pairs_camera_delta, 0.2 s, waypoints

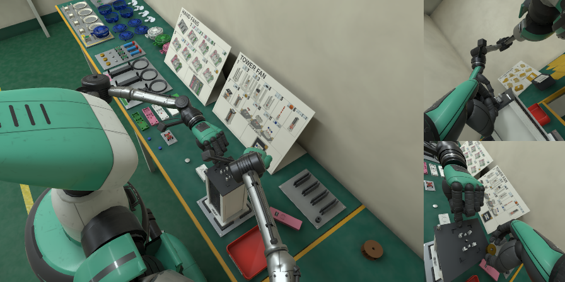R 107 97 853, 4 62 78, 35 -75 57, 25, tips 16 25 124, 24 65 125, 6 67 124, -10 40 65, -21 39 59. L 16 69 892, 42 89 18, -35 -3 94, 0, tips 21 -44 80, 17 -51 125, 6 -43 75, -10 -40 66, -22 -39 60. Base. Camera 985, -4 -61 -79

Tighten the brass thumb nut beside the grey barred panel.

R: position x=+3 y=-2 z=+1 rotation rx=-0.1 ry=-11.9 rz=-15.2 grip=+2 thumb thumb_x=-2 thumb_y=+0 thumb_z=+0 index index_x=+0 index_y=+3 index_z=+0 middle middle_x=+0 middle_y=+2 middle_z=+1 ring ring_x=+0 ring_y=+0 ring_z=+0 little little_x=+0 little_y=+0 little_z=+1 | L: position x=+2 y=+5 z=+4 rotation rx=+0.1 ry=-0.3 rz=+0.2 thumb thumb_x=+0 thumb_y=+0 thumb_z=+0 index index_x=-1 index_y=-2 index_z=+0 middle middle_x=+0 middle_y=+0 middle_z=+1 ring ring_x=+0 ring_y=+0 ring_z=+1 little little_x=+0 little_y=+0 little_z=+0 | base forward=+0 left=+0 turn_left=+0.0
